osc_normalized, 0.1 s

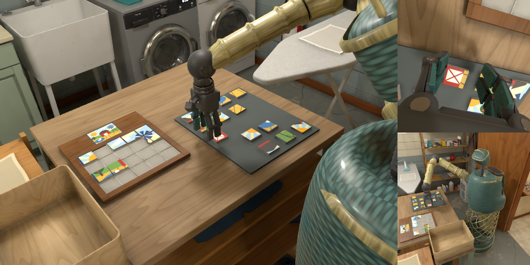R 680 -96 58, 1 0 -100, 100 -10 1, 62. Base. Camera -112 534 794, 64 -48 -59, -65 -76 -8

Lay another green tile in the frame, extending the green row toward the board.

[-0.021, -0.061, -0.024, 0.000, 0.000, 0.000, -0.10, 0.000, 0.000, 0.000]
